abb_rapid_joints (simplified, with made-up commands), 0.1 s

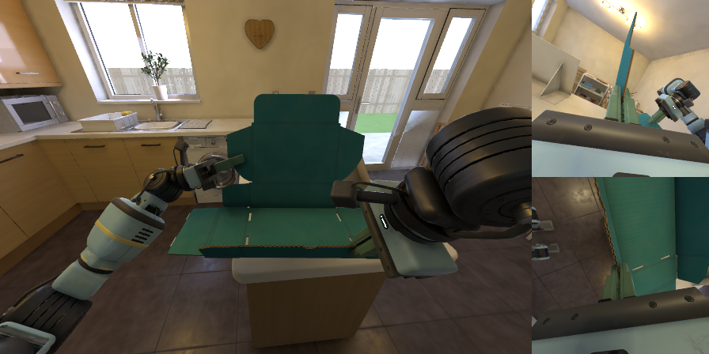R joints 142 40 -90 127 -84 80 -13, 425 -102 187, 35 18 -92, 91 16 38, 2. L joints 70 35 -23 92 -44 47 -48, 594 152 260, 26 -91 31, -94 -17 29, 2. Torso joints 415. Base. Head 10 29. Camera 199 15 439, 86 15 -49, 17 -99 0
T_ROB_R: MoveAbsJ [141.6,40.2,-90.1,126.6,-84.5,79.9,-12.9], v10, fine, tool0;
T_ROB_R: g_MoveTo 2.4;
T_ROB_L: MoveAbsJ [70.3,34.5,-23.3,91.9,-44.0,47.0,-47.6], v10, fine, tool0;
T_ROB_L: g_MoveTo 2.0;
Set_torso [415.2];
Set_base [0.0,0.0,0.0];
Set_head [9.9,29.1];

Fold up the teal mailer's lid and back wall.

T_ROB_R: MoveAbsJ [141.7,40.0,-90.0,126.2,-83.9,80.3,-13.2], v20, fine, tool0;
T_ROB_R: g_MoveTo 0.0;
T_ROB_L: MoveAbsJ [70.2,34.3,-23.2,91.9,-43.8,46.9,-47.6], v20, fine, tool0;
T_ROB_L: g_MoveTo 0.0;
Set_base [0.0,0.1,0.0];
